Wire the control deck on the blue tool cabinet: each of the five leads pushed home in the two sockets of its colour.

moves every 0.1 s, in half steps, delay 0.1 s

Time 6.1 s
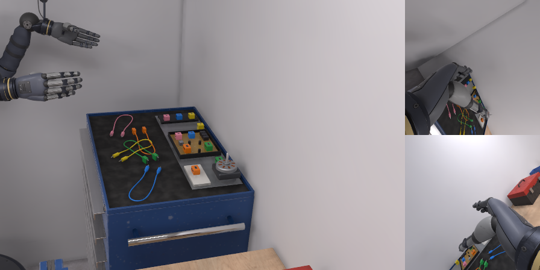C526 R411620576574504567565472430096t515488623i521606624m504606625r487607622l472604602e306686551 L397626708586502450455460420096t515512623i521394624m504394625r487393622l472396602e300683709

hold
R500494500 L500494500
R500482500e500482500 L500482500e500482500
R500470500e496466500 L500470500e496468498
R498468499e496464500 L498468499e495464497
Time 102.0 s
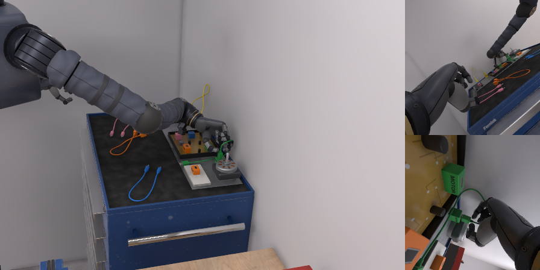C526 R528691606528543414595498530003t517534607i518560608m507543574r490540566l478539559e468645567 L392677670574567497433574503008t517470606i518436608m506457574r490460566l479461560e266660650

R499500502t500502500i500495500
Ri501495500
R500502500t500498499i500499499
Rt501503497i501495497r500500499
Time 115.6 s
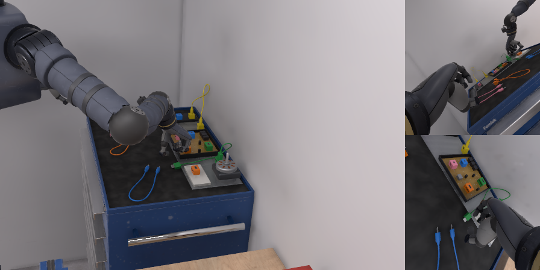C526 R486694600489599488570516570017t517525607i517570608m506543575r490541566l479539560e464625512 L392677670574567497433574503008t517470606i518436608m506457574r490460566l479461560e266660650

R511504508521454507500
R511506508520452509500
R512506507519452510500
R512506507518452512500
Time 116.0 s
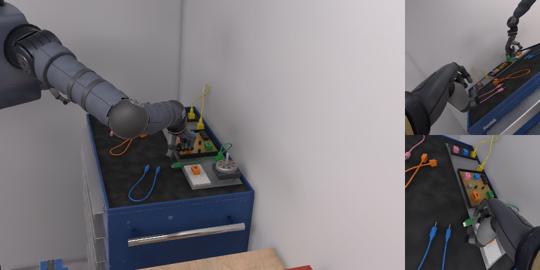C526 R489695602486599498540508591017t517525607i517570608m506543575r490541566l479539560e464619509 L392677670574567497433574503008t517470606i518436608m506457574r490460566l479461560e266660650

R510508507517452514500
R507508508516452516500
R507508508516452516500
R505508507513456514500
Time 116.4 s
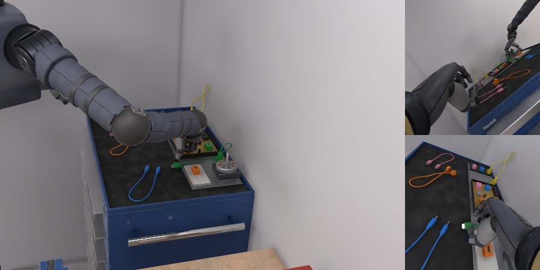C526 R491697604474597503505498600017t517525607i517570608m506543575r490541566l479539560e464626514 L392677670574567497433574503008t517470606i518436608m506457574r490460566l479461560e266660650

R503510506509462514500
R503512504507470513500
R501512503504480509500
R499508502501490503500
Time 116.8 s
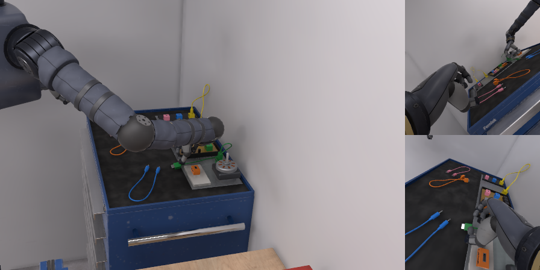C526 R491699605464593502479490597017t517525607i517570608m506543575r490541566l479539560e466636524 L392677670574567497433574503008t517470606i518436608m506457574r490460566l479461560e265660650

R500504500500496500500
R501500498500498500500
hold
R500500500
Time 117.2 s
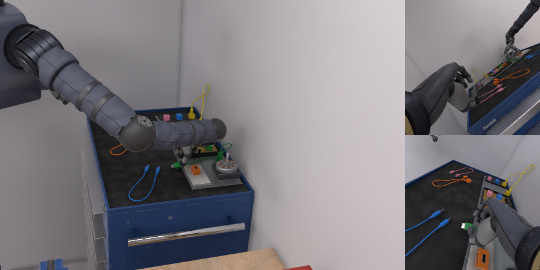C526 R491700605463593501476489596017t517525607i517570608m506543575r490541566l479539560e466638527 L392677670574567497433574503008t517470606i518436608m506457574r490460566l479461560e265660650

hold
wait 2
R500512500
R500524500
R500528500
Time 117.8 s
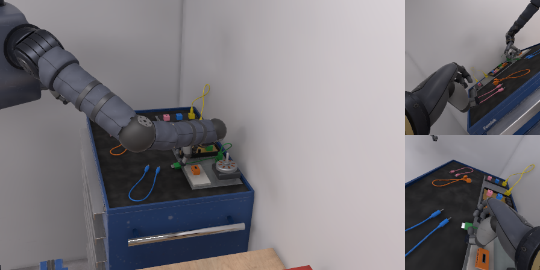C526 R491701605463593501476490597017t517525607i517570608m506543575r490541566l479539560e466638527 L392677670574567497433574503008t517470606i518436608m506457574r490460566l479461560e266660650

R500526500
R500522500
R500516500
R500508500
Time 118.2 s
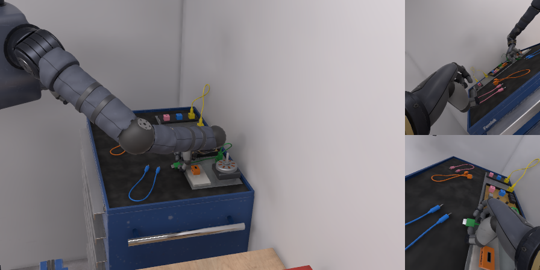C526 R491706605463593501476490597017t517525607i517570608m506543575r490541566l479539560e465641530 L392677670574567497433574503008t517470606i518436608m506457574r490460566l479461560e266660650

R500504500
hold
hold
Rt500500499
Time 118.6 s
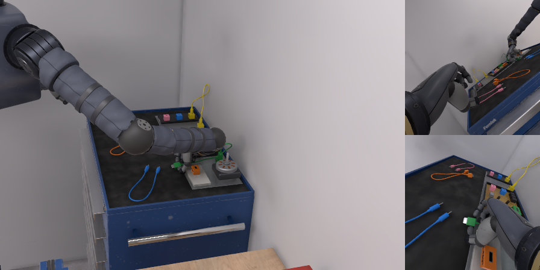C526 R491708605463593501476490597017t517525607i517570608m506543575r490541566l479539560e465642530 L392677670574567497433574503008t517470606i518436608m506457574r490460566l479461560e266660650

hold
hold
hold
hold
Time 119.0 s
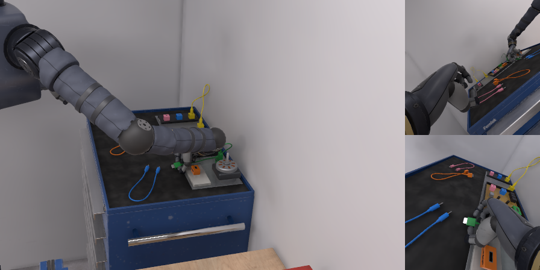C526 R491708605463593501476490597017t517525606i517570608m506543575r490541566l479539560e465642530 L392677670574567497433574503008t517470606i518436608m506457574r490460566l479461560e266660650

hold
hold
Rt499500501
hold
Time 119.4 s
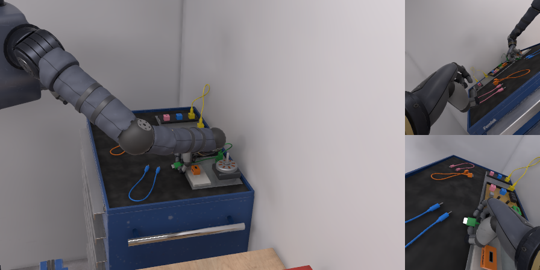C526 R491708605463593501476490597017t517525606i517570608m506543575r490541566l479539560e465642530 L392677670574567497433574503008t517470606i518436608m506457574r490460566l479461560e266660650

Rt500505500i501495500
hold
Ri500495500
Rt500502500i500495500
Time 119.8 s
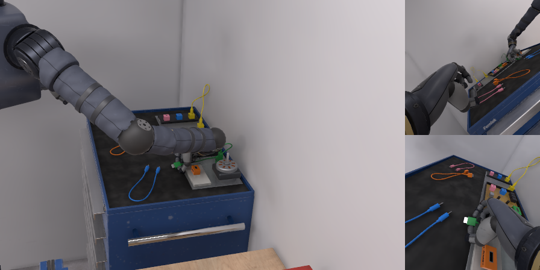C526 R491708605463593501476490597012t518528606i518566608m506543575r490541566l479539560e465642530 L392677670574567497433574503008t517470606i518436608m506457574r490460566l479461560e266660650

Ri501495500
Rt500500499i501497498m500500499l500500499
Rt500504497i501495496m500500497r500500497l501500497
Rt500505497
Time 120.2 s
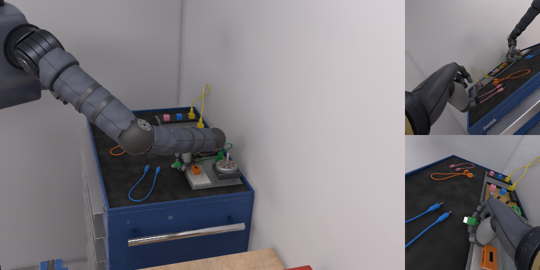C526 R491708605463593501476490597010t518528606i518563608m506543574r490541566l479539560e465642530 L392677670574567497433574503008t517470606i518436608m506457574r490460566l479461560e266660650

Rt500507498i500494498m500500497r500500497l501501497
Ri501493498m500500497r500500497l501500497
Rm500500497l500500498
Rm500500497r500500497l500500498
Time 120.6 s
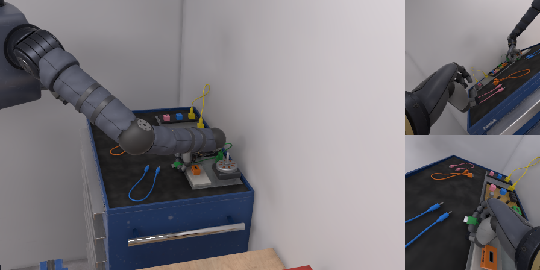C526 R491708605463593501476490597007t518531606i518562608m506543570r490541562l479539556e465642530 L392677670574567497433574503008t517470606i518436608m506457574r490460566l479461560e266660650

Ri501492497m500500497l500500498
R500494500501500498500t501508497i502490495m500500497r500501497l500501498
R500478500501502494500t501508496i502489494m500500497l500501498
R503466504503504486500t501510496i502488494
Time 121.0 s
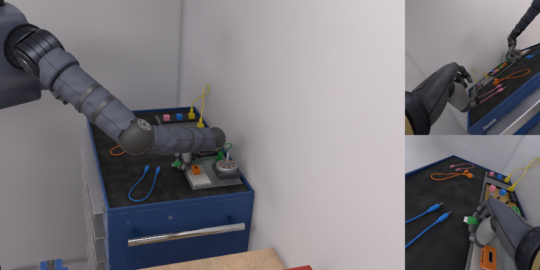C526 R492707605464593501476490597007t518531606i518562608m506543566r490541558l479540553e465641530 L392677670574567497433574503008t517470606i518436608m506457574r490460566l479461560e266660650

R505462507506506472500m500501498r499501498l500501499
R509460512508510461500
R517456518509512455500e497450451
R522458526512512449500
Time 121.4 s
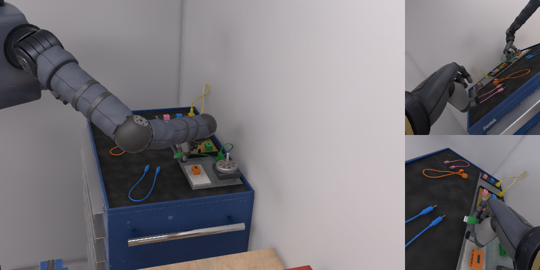C526 R494698608488599507480490597007t518531606i518562608m506544564r490542556l478541551e465635520 L392677670574567497433574503008t517470606i518436608m506457574r490460566l479461560e266660650

R524462531511514447500
R527468535508514447500t501512495i503486493m500501499r500501500l500501500
R527474535509512450500t500509496i502488494
R527476535508510452500t501511495i503487493
